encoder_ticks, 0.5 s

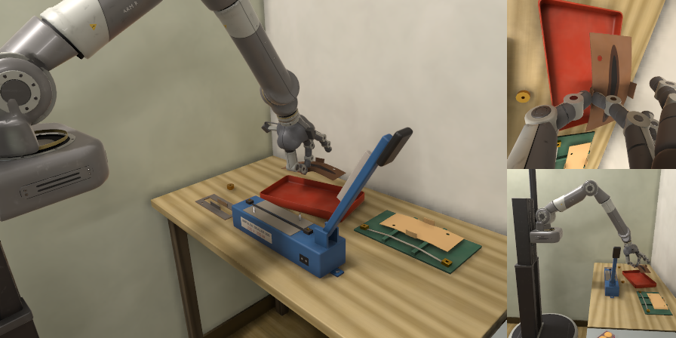R joints 13 53 8 93 -2 13 -22, 749 -51 132, 39 6 -92, 91 13 40, 0, tips 0 -11 175, 30 94 176, 0 9 177, -30 94 176. Torso joints 885. Base. Camera -112 -789 593, 61 69 -38, 72 -68 -8
2191,2657,2139,3109,2030,2194,1799,0,0,-11,175,30,94,176,0,9,177,-30,94,176,885,0,0,2048

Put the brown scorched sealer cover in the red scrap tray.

2188,2718,2142,3063,2031,2170,1800,0,0,-2,171,30,94,176,0,-4,171,-30,94,176,885,0,0,2048
